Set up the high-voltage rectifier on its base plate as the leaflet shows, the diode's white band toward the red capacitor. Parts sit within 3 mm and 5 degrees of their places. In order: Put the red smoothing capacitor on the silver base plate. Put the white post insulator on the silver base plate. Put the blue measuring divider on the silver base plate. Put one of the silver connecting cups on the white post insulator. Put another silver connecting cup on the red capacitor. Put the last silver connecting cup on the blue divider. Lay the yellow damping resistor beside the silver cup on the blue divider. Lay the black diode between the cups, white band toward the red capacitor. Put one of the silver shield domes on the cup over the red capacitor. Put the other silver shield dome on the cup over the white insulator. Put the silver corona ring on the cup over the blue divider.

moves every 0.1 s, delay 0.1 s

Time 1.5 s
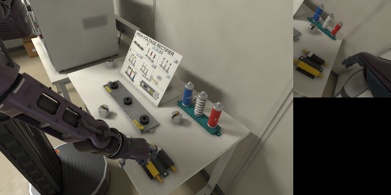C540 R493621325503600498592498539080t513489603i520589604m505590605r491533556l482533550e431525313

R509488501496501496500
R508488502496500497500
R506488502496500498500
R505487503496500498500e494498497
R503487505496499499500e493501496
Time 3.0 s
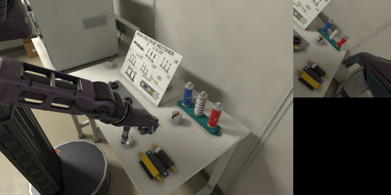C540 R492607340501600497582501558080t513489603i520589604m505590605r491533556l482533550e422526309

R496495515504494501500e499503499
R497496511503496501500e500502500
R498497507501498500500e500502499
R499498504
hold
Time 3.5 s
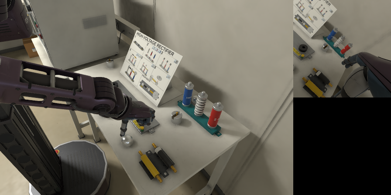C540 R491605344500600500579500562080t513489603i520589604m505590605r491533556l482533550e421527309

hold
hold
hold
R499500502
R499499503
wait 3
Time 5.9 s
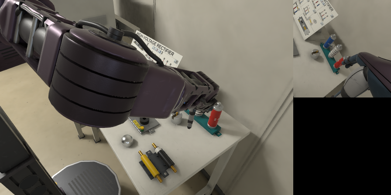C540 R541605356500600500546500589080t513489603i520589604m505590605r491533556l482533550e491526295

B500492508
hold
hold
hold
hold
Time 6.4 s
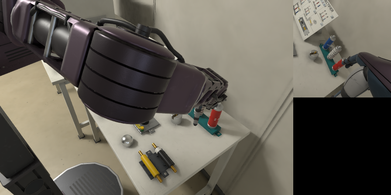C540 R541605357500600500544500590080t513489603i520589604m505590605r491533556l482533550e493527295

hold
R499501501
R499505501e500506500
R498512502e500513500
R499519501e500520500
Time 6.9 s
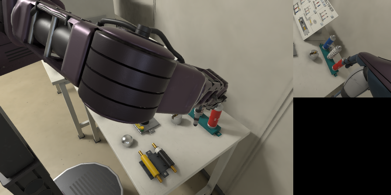C540 R542608357500600500544500590080t513489603i520589604m505590605r491533556l482533550e494529295

R499525501e501523501
R499527501e502524502
R499525502e501523501
R499523502e501523501
R499521501e500523500
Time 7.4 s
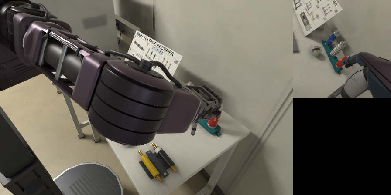C540 R542619357500600500544500590080t513489603i520589604m505590605r491533556l482533550e494540296

R499522501e500523500
R499522501e500523500
R499522501e500523500
R499521501e500523500
R499521501e500523500
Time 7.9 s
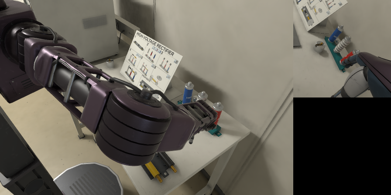C540 R542631357500600500544500590080t513489603i520589604m505590605r491533556l482533550e494552296

R499521501e500522500
R499518501e499521499
R499512501e498518498
hold
R499501501
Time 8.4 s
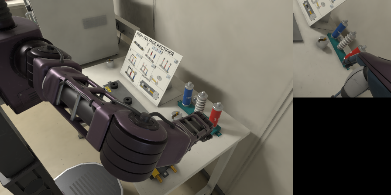C540 R542639357500600500544500590080t513489603i520589604m505590605r491533556l482533550e493561295

hold
hold
hold
R507495511t500501500i500498501m500499500
R516489523t500506502i500495502m500497501r500501498l500500499
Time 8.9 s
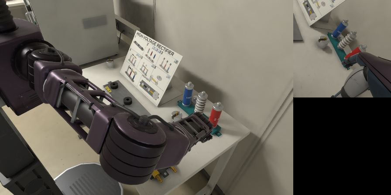C540 R543639358500600500545500590080t513490603i520589604m505589605r491533556l482533550e494561296

R525483534500502500500t500501500i500498501m500499500r500501499
R531481539500504500500m500499500
R535480541500506500500t500499500
R536480542500508499500i500501500l500500501
R536481543500510499500
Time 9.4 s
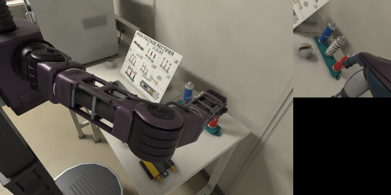C540 R558630376499600500551500586080t513491604i520586605m505588605r492534555l482533550e505565310

R536483543500510499500
R535487542499510499500
R533491540500509499500e519503551
R527495534500508499500
R519497524500505499500
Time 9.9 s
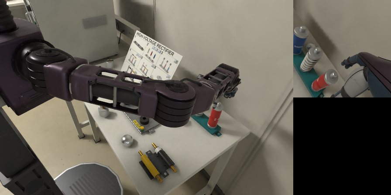C540 R576624397499600500564500577080t513492604i520587605m505588605r492534555l482533550e514568333

R509499512500503499500
hold
hold
R498499500
hold
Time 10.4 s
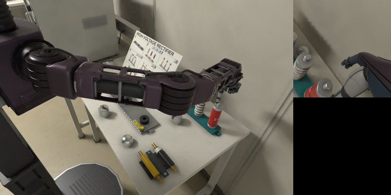C540 R578624400500600500566500575080t513492604i520587605m505588605r492534555l482533550e515568337

R498504500t500504501i500496501m500496500
R497513499
R496521498i500497500m500500499
R497527499t500508501i500498500m500498500l500500499
R498527500t500501500
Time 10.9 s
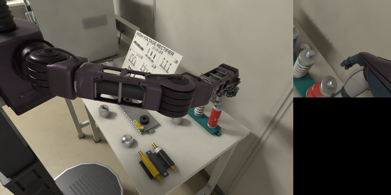C540 R578632399500600500566500575074t513497605i520582606m505585605r492534555l482533550e515572338

R498525500t500507501i500498501m500494501
R498518500499500499500t500496499i500501500m500499500l501500500
Rt500504500i500498500m500497500r500500499
Rt500496499i500501499m500502500r500499500
hold
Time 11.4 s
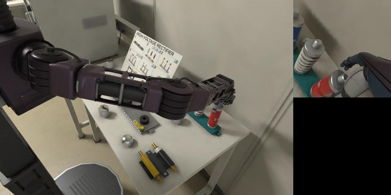C540 R577639399500600499566500575068t513500605i520581606m505581606r492534555l482533550e515575340

Rr500500501
hold
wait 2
R498499499
hold
hold
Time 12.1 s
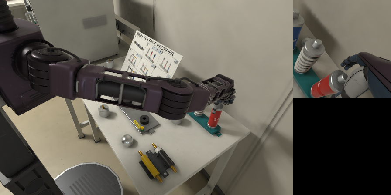C540 R577639399500600499566500575074t513497605i520583605m505583606r492534556l482533550e515575339

hold
Rt500505500i500494500m500495500
Rt500511500i500488500m500489500
Rt500511500i500488500m500489500
Rt500510500i500488500m500489500
Rt500510500i500488500m500488500
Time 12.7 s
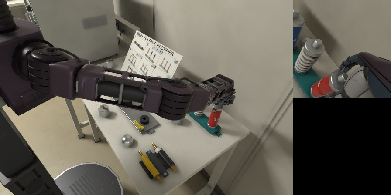C540 R577639399500600499566500575050t513508605i520569605m505571606r492534556l482533550e515575339

Rt500510500i500490500m500488500
Rt500509500i500498500m500494500
Rt500501499i500498499m500499499
Rt500506499i499495499m500497498r500500499l500500499
Rt501512498i499492499m500493498r500500497l500500498
Rt501515498i499492499m500493498
Rt501516497i499491498m500492498l501500498
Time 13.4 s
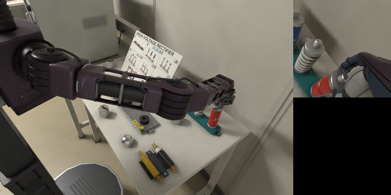C540 R577639399500600499566500575038t513512605i520563605m505562605r492534553l482533548e515575339

Rr500500498l501500498
Ri499491498r500500498
Rr500500498l500500498
hold
R499497500r500500498l500500498
R499494500
R498490500
R497485500r500501498l500501499
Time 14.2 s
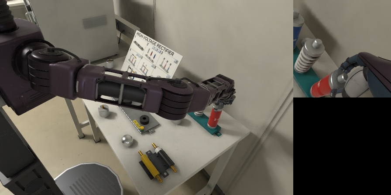C540 R578639399500600499566500575037t513513604i520563605m505562605r492533550l482533544e515574339

R495482500
R492479500
R485479500
R478478502
R469479503
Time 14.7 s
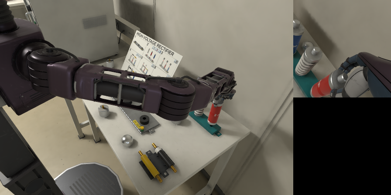C540 R572629399501600499566500575037t513513604i520563605m505562605r492534548l482534544e514570333

R461477504r499501499l500501499
R454478506
R450478509
R446482513
R445485517500499501500e499493495
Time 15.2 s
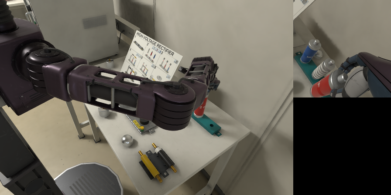C540 R553620402501600499566500575037t513513604i520563605m505562605r491535547l482535543e511566323

R446490521500497501500
R447495524500495501500
R447499527500492501500
R447502529500490501500
R448503530500488500500
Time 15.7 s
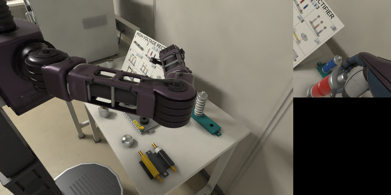C540 R527617414500600500560500580037t513513604i520563605m505562605r491535547l482535543e513566329

R449504530500488500500e507503529
R449504529500490500500e506504534
R449505528500493500500e505506537
R448505528500495501500e503508542
R448504527e500508547
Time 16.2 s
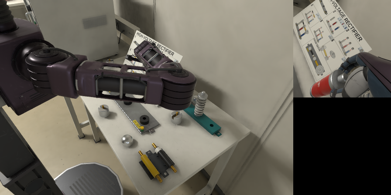C540 R499621430500600500545500589037t513513604i520563605m505562605r491535547l482535543e516569347

R450504525e498504548
R452503523500499500500e494494552
R459503519e493488546
R465503516e492486540
R474505511e492492530
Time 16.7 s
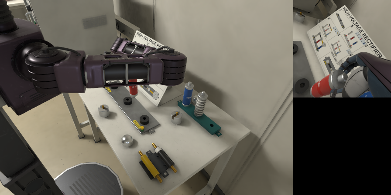C540 R479623440500600499544500590037t513513604i520563605m505562605r491535547l482535543e514567371

R482507507e493494522
R489509503e495499513
R494510502e497499508
R497509501e498499505
R499507500e499497503
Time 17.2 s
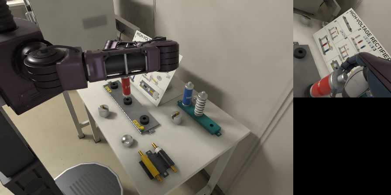C540 R472628443500600499544501590037t513513604i520563605m505562605r491535547l482535543e511566378

R499503500e499497502
Re499496502
hold
hold
hold
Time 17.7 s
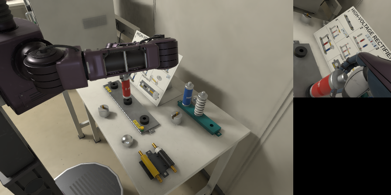C540 R472630443500600500544500590037t513513604i520563605m505562605r491535547l482535543e511565379

R500499501
R500500502
R500503502
R499505501
R499507500
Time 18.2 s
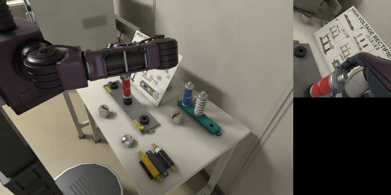C540 R473631444500600499544501590037t513513604i520563605m505562605r491535547l482535543e511566379

R499509500
R499510499
R498511499
R498507500
hold
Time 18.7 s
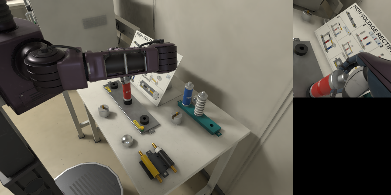C540 R473636443500600499544501590037t513513604i520563605m505562605r491535547l482535543e510570379

R499498500
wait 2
R499500500t501508499i500495499m500496499
R499499500t500501500i500499500m500499500
R499490500t500498500i500502500m500502500
R499480499t500496500i500505500m500505500
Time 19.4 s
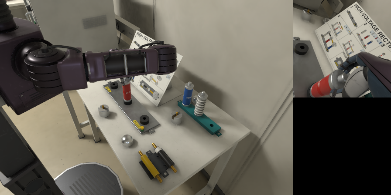C540 R473635444500600500544500590040t513511604i520564605m505563606r491535547l482535543e511569379

R504480498t500490500i500511500m500513500r500500501l500500501
R510486495t500481499i500521500m500523500r501498503l501498502e505485489
R524491491i500516500r500499505l500498504
R537493486t500490499l500499503
R547494483i500504499r500500502l500500502
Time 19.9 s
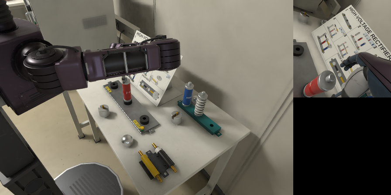C540 R482628440500600500544500590080t513492604i520584605m505586606r491534552l482533546e514563370

R552494482r500500502l500501503
R552495482e505490457
R552495483r500500502l500500501e502489463
R552495484r500500502l501500501
R553495485
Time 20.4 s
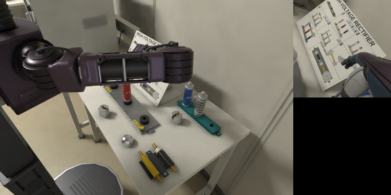C540 R506626432500600500544501590080t512491604i520587605m505587605r492534554l481534549e517558349

R554494486
R554494486r500500501l500499501
R554494488
R555496489
R554499490e500499502
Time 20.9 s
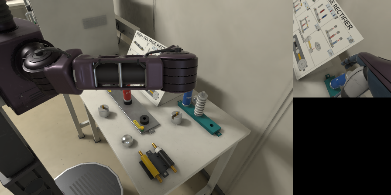C540 R534624425499600500544500590080t513491604i520587605m505587605r492534556l482533550e516557342

R554503490e501503508
R552506490
R548510489
R537509491
R525507494
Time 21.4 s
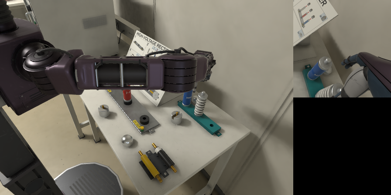C540 R561627420499600500544501590080t513491604i520587605m505587605r492534556l482533550e517562347

R512504496
hold
hold
hold
R498508500501500499500t500515501i500486501m500488500
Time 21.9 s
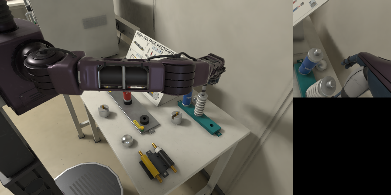C540 R565628418500600500544500590080t513491604i520587605m505587605r492534556l482533550e517564348

R497517499
R497524499t500513500i500488500m500489500
R498523500t500510500i500490500m500488500
R498517500t500513500i500489500m500488500
R498509500t500512500i500488500m500488500
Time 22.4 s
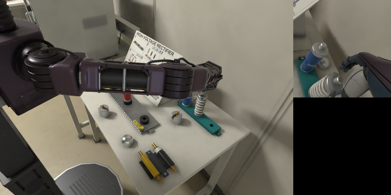C540 R565638418500600501544499590044t513511605i520567606m505568606r492534556l482533550e516569350

R498503500t500502500i500501500m500501500
Rt501506499i499501499m500501499r500500498l500500499
Rt501513498i499498499m500499499l501500498
Rt501514497i499495499m500496498r500500497
Rt501515497i499491499m500492498l501501498
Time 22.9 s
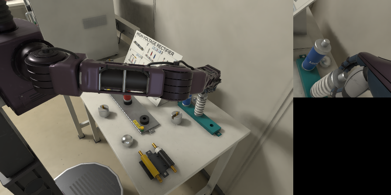C540 R565639418501600501544499590038t512515604i520567605m505567605r492534554l482533549e516570350

Ri499490499m500491498r500500498l501500498
Rr500500498
R499498500m500493499r500500498l500500498
R499496500t501510499i500494500m500496500r500500498l500500498
R498492500i500494499r500500498
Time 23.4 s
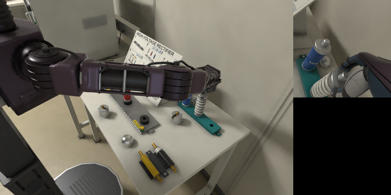C540 R565639418500600500544499590038t512515604i520566605m505565605r492533551l483533546e516570350

R497486500t501511498m500495499r500500498l500500498
R495482500t501513498i499493499m500494498r500501498e501487495
R492480500t501515497i499492499m500493498l500501499
R487480502l500501499
R480482503r500501499
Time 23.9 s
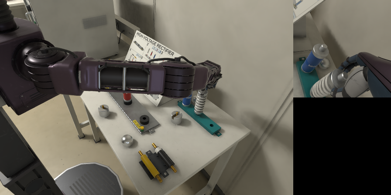C540 R563633418501600501544499590038t512515604i520565605m505565605r492534548l482534544e516564347

R471482504l500501499
R463481506
R456480509
R452481512r499501499
R449483515
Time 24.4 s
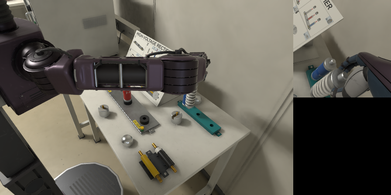C540 R545623422501600501544499590038t512515604i520565605m505565605r492535547l482535543e516556341

R448485519
R448487522
R449490526
R451494528
R452498531
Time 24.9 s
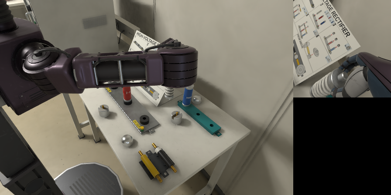C540 R520618434501600500544499590038t512515604i520565605m505565605r491536547l482535543e516554348

R453500533e498500541
R454502534e495500546
R454503534e493500545
R454503533
R454504533
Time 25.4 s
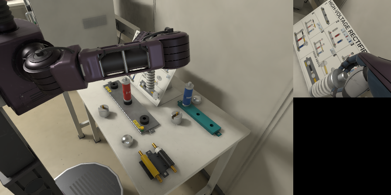C540 R499619449501600500544499590038t512515604i520565605m505565605r491536547l482535543e514555371

R453504533
R453504533e480505547
R452503531e477503545
R452502529e473498544
R452502527e470499542
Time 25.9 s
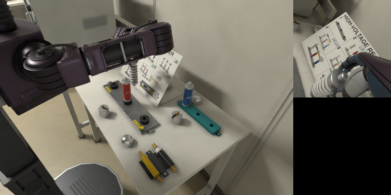C540 R474622467500600500544500590038t512515604i520565605m505565605r491536547l482535543e503557394

R453501525e469501538
R456501522e470504533
R462502519
R469502515
R476504510
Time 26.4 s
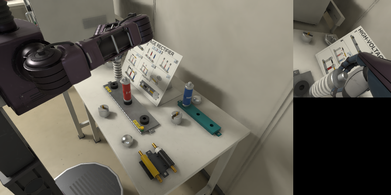C540 R454624478501600500544500590038t512515604i520565605m505565605r491536547l482535543e489559410

R484507506
R491509503
R495510501
R498509500
R498507499
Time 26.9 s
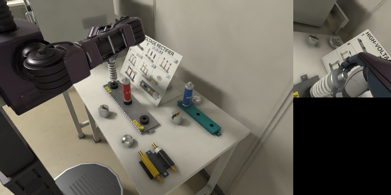C540 R449628480501600500544500590038t512515604i520565605m505565605r491536547l482535543e485563413

hold
R499500499
hold
hold
Rt502515497
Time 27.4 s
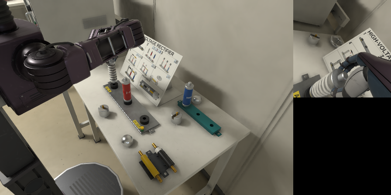C540 R449630480501600500544499590038t512515604i520565605m505565605r491536547l482535543e485564413

hold
R499499499
hold
hold
R499499498
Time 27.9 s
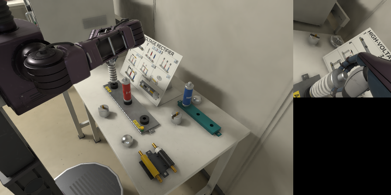C540 R449630480501600500544499590038t513515604i520566605m505565605r491536547l482535543e485564413

R499500496
R499502497
R499504498
R499506499
R498508499
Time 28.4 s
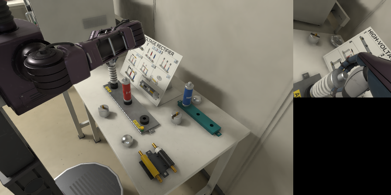C540 R449631479500600500544499590038t513515604i520566605m505565605r491536547l482535543e485565413

R499510500e497504502
R499511500
R499507499
hold
R499499499
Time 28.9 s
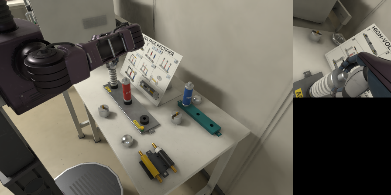C540 R449636479500600500544499590038t513515604i520566605m505565605r491536547l482535543e485567413

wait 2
R499500500t500508499i499496499m500497499
R499499500t500501500i500499500m500499500
R499491499t500498500i500502500m500502500
R500481499t500496500i500504500m500504500
R504480498t500489500i500511500m500511500r500500501l500500501
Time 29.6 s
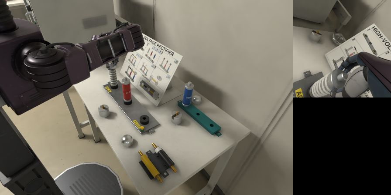C540 R450633479501600501544499590042t513512605i520568605m505567605r491536547l482535543e485565413

R510486495t500478499i500521499m500521500r500498505l501498502
R523491489t500481499i500516500r500499504l500498504
R535492483t500489499l500499503
R544493478i499501500r500500502l500500502
R547494475l500501503e530487467
